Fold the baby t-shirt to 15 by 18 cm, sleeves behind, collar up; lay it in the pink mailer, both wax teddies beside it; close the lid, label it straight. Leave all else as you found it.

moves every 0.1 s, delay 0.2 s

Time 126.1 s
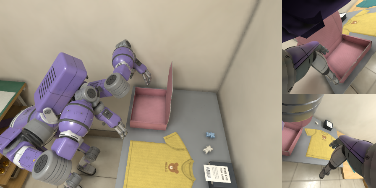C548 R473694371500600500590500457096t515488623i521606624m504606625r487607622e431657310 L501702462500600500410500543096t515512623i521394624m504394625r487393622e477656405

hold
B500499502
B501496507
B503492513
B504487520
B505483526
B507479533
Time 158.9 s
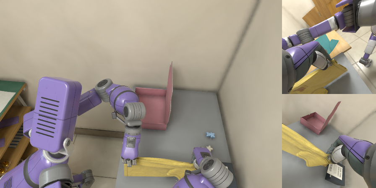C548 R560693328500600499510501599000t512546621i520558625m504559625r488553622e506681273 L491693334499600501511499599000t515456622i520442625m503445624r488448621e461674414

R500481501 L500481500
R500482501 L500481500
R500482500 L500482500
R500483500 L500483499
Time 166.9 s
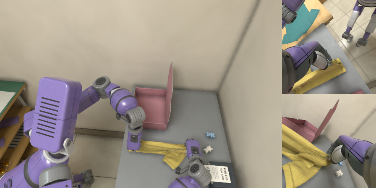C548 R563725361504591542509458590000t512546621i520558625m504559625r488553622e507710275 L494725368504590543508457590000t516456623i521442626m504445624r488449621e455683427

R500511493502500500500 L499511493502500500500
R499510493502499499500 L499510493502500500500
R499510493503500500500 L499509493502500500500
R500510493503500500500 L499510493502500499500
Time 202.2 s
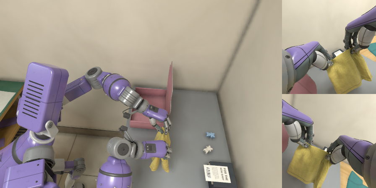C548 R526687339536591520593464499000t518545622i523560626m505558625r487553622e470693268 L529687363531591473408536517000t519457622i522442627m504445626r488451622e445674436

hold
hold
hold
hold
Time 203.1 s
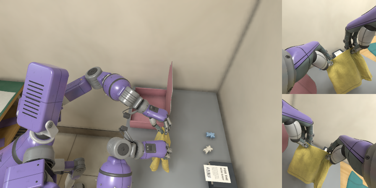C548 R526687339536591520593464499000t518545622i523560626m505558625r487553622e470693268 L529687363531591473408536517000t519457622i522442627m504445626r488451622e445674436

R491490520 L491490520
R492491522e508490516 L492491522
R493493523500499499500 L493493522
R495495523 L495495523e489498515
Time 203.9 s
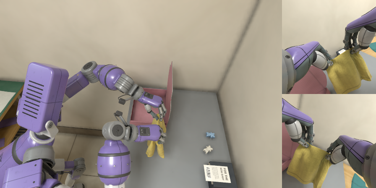C548 R521681355537591521593462500000t518545622i523560626m505558625r487553622e477688281 L524681379532591473409537517000t519457622i522442627m504445626r488451622e437673447

R500499525 L501500526
R501500526 L500500525
R501500526 L501499525
R501500525e503493522 L501500525e491502510
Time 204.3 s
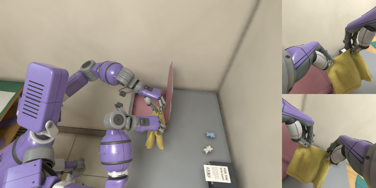C548 R521681365537591521593462500000t518545622i523560626m505558625r487553622e479686291 L524681389532591473409537517000t519457622i522442627m504445626r488451622e434676452

R501500525 L501500525e490501510
R501499525 L502499526
R502499525 L502500525
R503500526 L502501526
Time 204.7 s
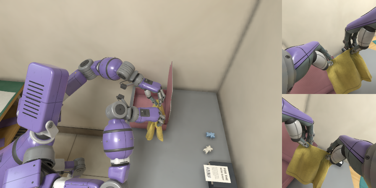C548 R522681376537591520593462499000t518545622i523560626m505558625r487553622e481684300 L525681400532591473409537517000t519457622i522442627m504445626r488451622e430677457

R502500526 L502500525500500499500
R502500526500500499500 L503500526
R503501527 L503500527500500499500
R503501529500500499500 L504500529
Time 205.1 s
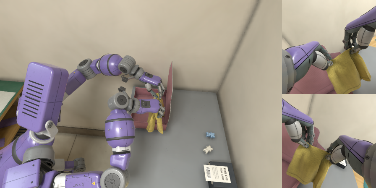C548 R523681388537591521593462500000t518545622i523560626m505558625r487553622e481682311 L525681411533591473409538517000t519457622i522442627m504445626r488451622e428679460

R503500529500500498500 L504500529500500499500
R504500528 L504500528
R505501527e494494523 L504501527
R504501525501500499500 L504502525500500499500
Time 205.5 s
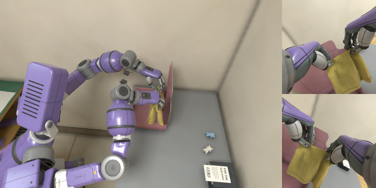C548 R524681400538590520592461500000t518545622i523560626m505558625r487553622e480681322 L527681423534590473409539517000t519457622i522442627m504445626r488451622e426682462

R504501523 L504501523
R504502519500500499500 L505501520
R505502516500500498500 L506502516500500499500
R507506512500500497500 L507506511500500497500
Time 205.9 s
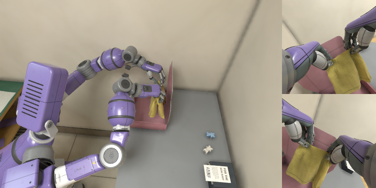C548 R526682411539590520592460499000t518545622i523560626m505558625r487553622e477679332 L529681434535590473410540517000t519457622i522442627m504445626r488451622e426683462

R510512509500500496500 L510512509500499496500
R513519507500500496500 L513519507499499496500t502465480e502510501
R515523504501500495500 L515523504499500496500e502511500
R513524501500499496500 L512524502499500496500e502513501
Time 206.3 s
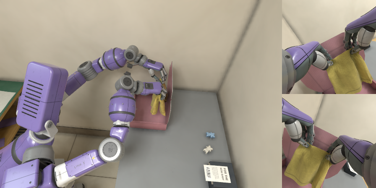C548 R529684416542588520590457499000t518545622i523560626m505558625r487553622e475680337 L532684440538588472411543516000t519457622i522442627m504445626r488451622e427685462

R509522500500499497500 L509522500499500497500i497529486e500514501
R506520499500500497500e503510495 L506520499500500497500e501514501
R505519499e502509496 L505520499500500498500m501514493
R503514499500500499500e502507498 L503514500
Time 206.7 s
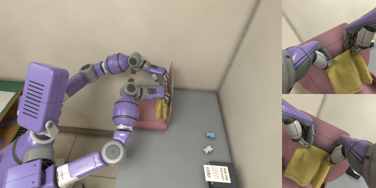C548 R535694417547586520588452500000t518545622i523560626m505558625r487553622e477687336 L537694441543586471414548516000t519457623i522442627m504444626r488451622e427690462

R502511500e501506497 L502510500500500499500
R501506500 L501506500t502465479
hold
hold
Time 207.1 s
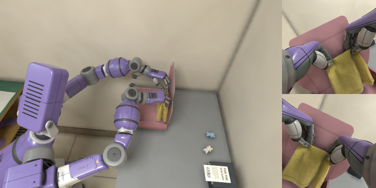C548 R536701417549585520587450500000t518545622i523560626m505558625r487553622e478690335 L539700441544585471415550516000t519457623i521442627m506444626r488451622e427695462

hold
hold
hold
hold
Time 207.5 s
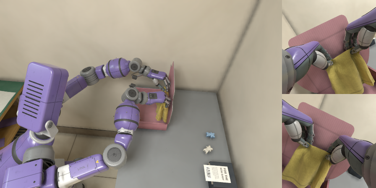C548 R536701417549585520587450500000t518545622i523560626m505558625r487553622e478691335 L539701441545585471415550516000t519456623i521442627m506444626r488451622e427695463

hold
hold
hold
hold
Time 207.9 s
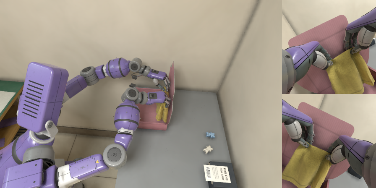C548 R536701417549585520587450500000t518545622i523560626m505558625r487553622e478691335 L539701441545585471415550516000t519457623i521442627m506444626r488451622e427695463

hold
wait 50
R498502500 L498503500500500501500
R496505500500500501500 L496505500
R494508501500500502500 L494508501500500502500
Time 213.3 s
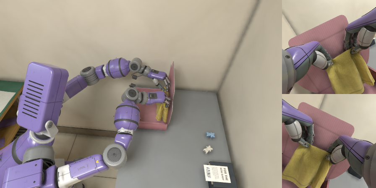C548 R536701417549585520587450500000t518545622i523560626m505558625r487553622e478691335 L539701441545585471415550516000t519456623i521442627m506444626r488451622e427695463

R492508501500500503500 L492508502500500503500
R490507501500500503500 L490507501500500503500
R489504501500500503500 L489505501501500504500
R488502502500500504500 L488503501501500504500
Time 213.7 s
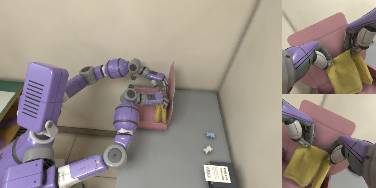C548 R533704417546586520588453500000t518545622i523560626m505558625r487553622e478692334 L536704441542586471413547516000t519457623i521442627m506444626r488451622e425696464

R487502502500500504500 L487502501501500504500
R486502501500500504500 L486502502501500504500
R486502501500500504500 L486502501501500505500
R487503501500500505500 L487502501501500505500
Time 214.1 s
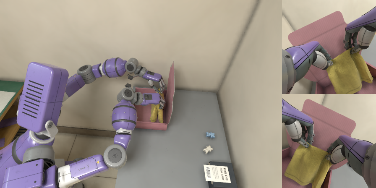C548 R528706418542589520591458500000t518545622i523560626m505558625r487553622e478693335 L531706442537589473411542516000t519457623i521442627m506444626r488451622e422696467

R487503502500500505500 L487502501500500505500
R488503501500500505500 L487503501500501505500
R488503501500500505500e500497501 L487503502501500505500
R487504501500500506500 L488504501501500505500e493495504
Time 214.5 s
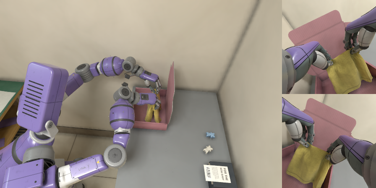C548 R522707419535591520593464499000t518545622i523560626m505558625r487553622e477693336 L525707442530591473408535517000t519457623i521442627m506444626r488451622e418695469

R487504501500500506500 L488504501501500505500
R488504502500500505500 L488504501501500505500
R489505502500500505500 L488506501501500506500
R489506501500500506500 L489505501501500506500
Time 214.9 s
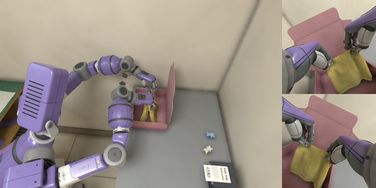C548 R516709419528594520596472499000t518545622i523560626m505558625r487553622e477693336 L519708443524594475406529517000t519457623i521442627m506444626r488451622e415693470

R489506501500500506500 L490505501501500506500
R490507501500500506500 L490506501501501506500
R491508501500500506500 L491507501501501506500
R492509501500500507500 L492509501501500506500
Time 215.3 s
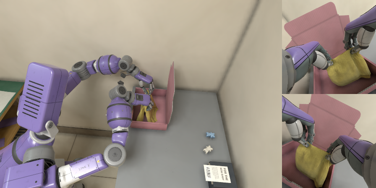C548 R511711420520596521598479499000t518545622i523560626m505557625r487553622e477694338 L514711444516596476404520517000t519457623i521442627m506444626r488451622e414693471

R492509501500500507500 L492510500502500507500
R493509501500500506500 L493510500502500506500
R495509501500500505500 L494509500501500505500
R496507500500500504500e500501500 L496507501500500504500
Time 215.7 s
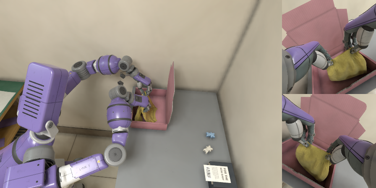C548 R507715420511597521599489499000t518544622i523560626m505557625r487553622e476696338 L510715444506597478402511518000t519457623i521442627m506444626r488451622e413692471

R497505500500500503500r500499500e501496497 L497505500500500503500
R499502500t503532481
R500501500 L500501500
hold
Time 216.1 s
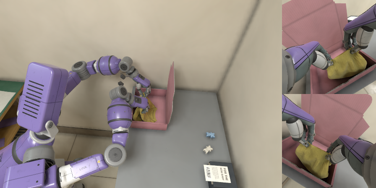C548 R505718420506598521600494499000t518544622i523560626m505557625r487552622e476697338 L508718444501598479402505518000t519457623i521442627m506444626r488451622e413693471

L500500500
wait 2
R501496500500500499500 L501496500500500499500
R501492500500500498500 L501492500500500498500
R502488499500500496500 L503488500499500496500
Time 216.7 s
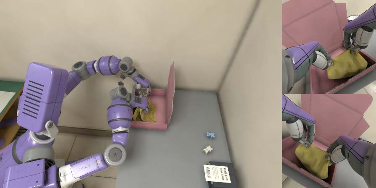C548 R505718420506598521600494499000t518544622i523560626m505557625r487552622e477696338 L508718444502598479402506518000t519457623i521442627m506444626r488451622e413693471

R504486499500500495500 L504486500499500495500
R506485499500500495500 L505485499499500495500
R506485500500500495500 L506485499499500495500
R507487499500500495500 L508487499499500495500
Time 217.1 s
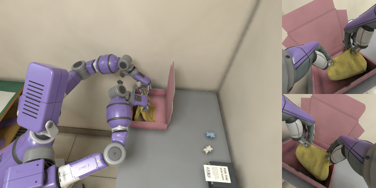C548 R507713420512597521599488499000t518545622i523560626m505557625r487552622e477694338 L510712444507597478402512518000t519457623i521442627m506444626r488451622e413692472

R508489499500500494500 L508489499499500495500
R510490499500500493500 L509491499499500494500
R511491499500500493500 L511491500499500492500
R512492499500500493500 L512491499499500492500e502499499
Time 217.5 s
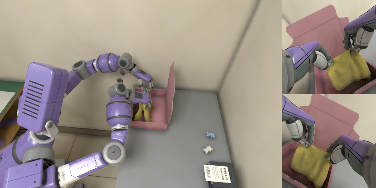C548 R510707420520596521598480499000t518545622i523560626m505557625r487552622e476691338 L513707443515596476404519518000t519457623i521442627m506444626r488451622e414691471

R513492498500500492500 L513492499498500493500e504498498
R514493498500500492500 L514493499498500493500
R514495498500500492500 L514496499499500492500
R515497499500500492500m500488494 L515498498499499492500
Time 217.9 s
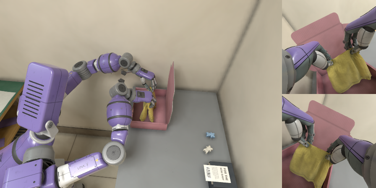C548 R516703419530593520595469499000t518545622i523560626m505558625r487552622e477689337 L519703443525593474406530518000t519457623i521442627m506444626r488451622e415691470

R514499499500500493500 L515499499499499493500
R515500499500500493500i496473488 L515500499498500493500
R515501498500500493500 L515501498498500493500
R515501498500500494500e501499495 L515501498499500494500
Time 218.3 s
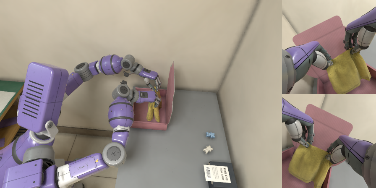C548 R523702419540589520591459499000t518545622i523560626m504557625r487552622e477689336 L526702443535590473410540516000t519456623i521442627m506444626r488451622e418693469

R515501498500500494500t503532481 L515501499499500494500
R515500499500500493500 L515500499499500493500
R515502499500500493500 L515502499499500493500
R515502498500500494500i496472487m501487494 L515502498499500494500
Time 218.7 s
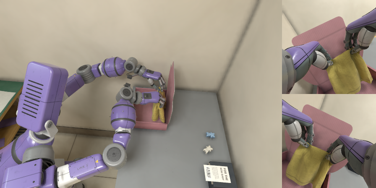C548 R530702418548585520587451499000t518545622i523561627m504557625r487552622e478690334 L533702442543585471414549516000t519456623i521442627m506444626r488451622e421695467

R514503498500500494500r500499500 L514503498499500494500
R512504498500500495500 L512504499499500495500
R510505499500499496500 L510506500499499496500
R508505499500500496500 L508505499499499496500
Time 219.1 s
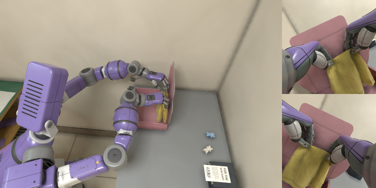C548 R536703417556581520582443499000t518545622i523561627m505557625r487551622e478691333 L539703441551581470419557515000t519456623i521442627m506444626r488451622e424699465

R506504499 L506503499500500497500
L503502500
hold
hold
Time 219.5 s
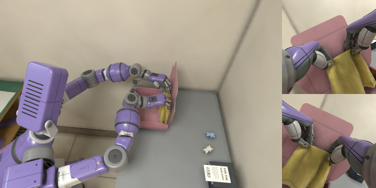C548 R539705417559578520580440499000t518545622i523561627m505557625r487551622e478693333 L542705441554578469422560514000t519456623i521442627m506444626r488451622e426701463

hold
hold
hold
hold
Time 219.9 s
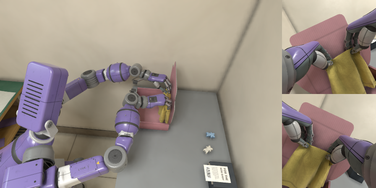C548 R539705417559578520580440499000t518545622i523561627m505557625r487551622e478693333 L542705441554578469422560515000t519456623i521442627m506444626r488451622e427702463

hold
hold
hold
hold
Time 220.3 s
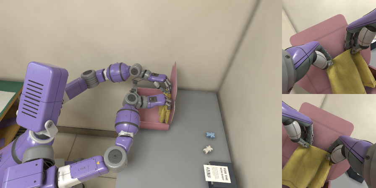C548 R539705417559578520580440499000t518545622i523561627m505557625r487551622e478693333 L542705441554578469422560515000t519456623i521442627m506444626r488451622e426702463

hold
hold
R499503501 L499503500
R498506501 L498505500
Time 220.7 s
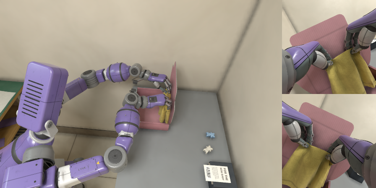C548 R539705417559578520580440499000t518545622i523561627m505557625r487551622e478693333 L542705441554578469422560515000t519456623i521442627m506444626r488451622e426702463

R497509501 L497508500500500501500
R495509500500500501500 L495509500
R494509500500500502500 L494510500500500502500
R493509500500500502500 L493510501500500502500
